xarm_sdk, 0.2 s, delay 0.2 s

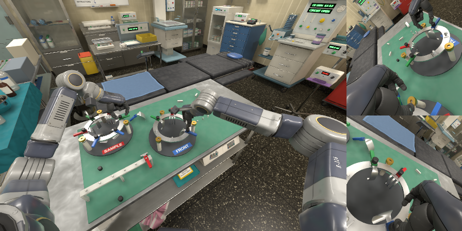R 569 -34 131, -1 1 -100, 95 30 -1, 18, tips 16 23 124, 15 69 126, 7 43 74, -10 40 66, -22 39 59. L 555 281 179, 1 1 -100, -62 78 0, 17, tips 15 -24 125, 15 -70 125, 6 -43 74, -10 -41 66, -22 -39 59. Base. Camera 108 6 605, 73 4 -68, 6 -100 0
right.set_servo_cartesian([569.0, -33.8, 131.2, -179.4, -0.9, 107.7])
right.set_gripper_position(158)
right.move_thumb(16.1, 23.4, 123.6)
right.move_index(15.0, 69.2, 125.6)
right.move_middle(6.6, 43.3, 73.9)
right.move_ring(-9.7, 39.9, 66.3)
right.move_little(-21.5, 39.4, 59.4)
left.set_servo_cartesian([555.5, 280.6, 179.5, -180.0, 0.6, -141.5])
left.set_gripper_position(155)
left.move_thumb(15.3, -23.9, 124.7)
left.move_index(15.0, -69.6, 125.0)
left.move_middle(6.3, -43.2, 74.1)
left.move_ring(-10.0, -40.5, 65.9)
left.move_little(-21.7, -39.3, 59.5)
base.move(0.0, 0.0, 0.0)

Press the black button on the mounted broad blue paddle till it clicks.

right.set_servo_cartesian([570.9, -35.9, 137.8, -180.0, 0.2, 108.6])
right.set_gripper_position(150)
right.move_thumb(13.0, 24.5, 125.9)
right.move_index(14.8, 68.8, 125.5)
right.move_middle(6.5, 43.4, 73.6)
right.move_ring(-9.8, 39.8, 66.3)
right.move_little(-21.3, 39.4, 59.5)
left.set_servo_cartesian([561.6, 280.9, 176.2, -180.2, 0.3, -141.5])
left.move_thumb(15.2, -23.9, 124.6)
left.move_index(14.8, -69.3, 125.0)
left.move_middle(6.2, -43.4, 74.4)
left.move_ring(-10.0, -40.6, 66.1)
left.move_little(-21.4, -39.6, 59.5)
base.move(0.1, 0.0, 0.0)
